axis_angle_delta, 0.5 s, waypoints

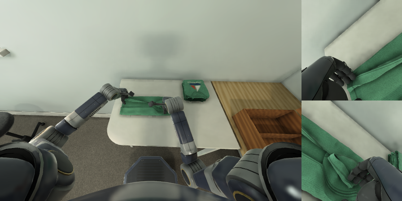R 457 -92 837, -3 0 -100, 100 -6 -3, 40, tips 15 19 125, 21 74 125, 4 74 125, -13 75 122, -28 76 109. L 538 185 828, -3 0 -100, -100 6 3, 39, tips 15 -20 124, 21 -74 125, 4 -74 126, -12 -75 122, -28 -77 109. Base. Head 0 54. Camera 106 1 1419, 59 0 -81, 0 -100 0

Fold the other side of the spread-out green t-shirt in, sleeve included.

right position: -5.9 0.9 0.1; rotation: 0.06 0.92 0.38 3.7; gripper: 4.0; thumb: 0.0 0.0 0.0; index: 0.0 0.0 0.0; middle: 0.0 0.0 0.0; ring: 0.0 0.0 0.0; little: 0.0 0.0 0.0
left position: -4.4 0.4 0.4; rotation: 0.07 0.98 -0.21 6.9; gripper: 3.9; thumb: 0.0 0.0 0.0; index: 0.0 0.0 0.0; middle: 0.0 0.0 0.0; ring: 0.0 0.0 0.0; little: 0.0 0.0 0.0
head: -0.1 0.0
